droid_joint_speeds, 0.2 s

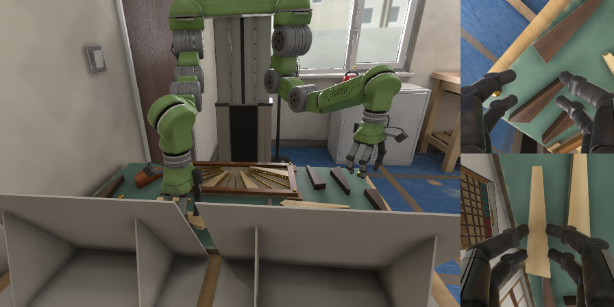R joints -11 44 24 32 136 125 -26, 666 -79 75, 0 0 -100, -99 11 0, 18, tips 19 -16 146, 18 18 146, -18 21 146, -18 -21 146. L joints 32 -24 86 52 117 152 -142, 414 408 95, 0 0 -100, 69 -72 0, 53, tips 18 35 146, 18 -34 146, -18 -34 146, -18 34 147. Torso joints 689. Base. Camera 1154 113 472, -90 -14 -41, -13 99 -4

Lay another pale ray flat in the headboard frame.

[-0.01, -0.98, 0.75, 0.71, -0.55, 0.83, 1.07, 0.97, 0.000, 0.000, 0.000, 0.000, 0.000, 0.000, 0.000, 0.000, 0.000, 0.000, 0.000, 0.000, 0.00, 0.01, -0.01, 0.00, 0.00, 0.00, 0.00, 0.58, 0.000, 0.000, 0.000, 0.000, 0.000, 0.000, 0.000, 0.000, 0.000, 0.000, 0.000, 0.000, 0.001, 0.000, 0.000, 0.00]
